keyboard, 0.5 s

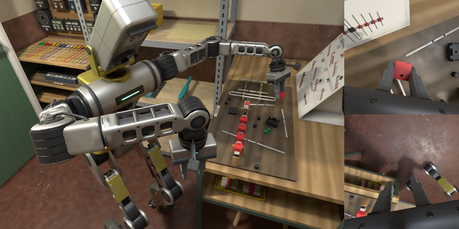R 29 536 421, 0 100 0, -98 0 -18, 35. L 478 652 954, 21 94 -28, -82 1 -58, 28. Base. Camera 1547, -3 61 79, 100 5 0

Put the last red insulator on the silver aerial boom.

L> a98 r30 s27 e37 x28
